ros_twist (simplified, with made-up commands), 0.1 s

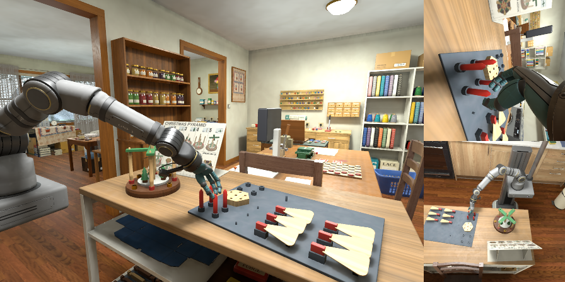R 396 -522 926, 6 -50 -86, 99 12 -1, 26, tips 13 20 105, 20 58 105, 6 59 105. Base. Camera -148 -849 1190, 84 52 -16, 53 -85 0

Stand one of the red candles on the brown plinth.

twist: {linear: {x: 0.000, y: 0.009, z: -0.045}, angular: {x: 0.00, y: 0.00, z: 0.00}}
gripper: {position: 0.026}
thumb: {thumb_x: 0.000, thumb_y: 0.000, thumb_z: 0.000}
index: {index_x: 0.000, index_y: 0.000, index_z: 0.000}
middle: {middle_x: 0.000, middle_y: 0.000, middle_z: 0.000}
cmd_vel: {linear: {x: 0.000, y: 0.000}, angular: {z: 0.00}}
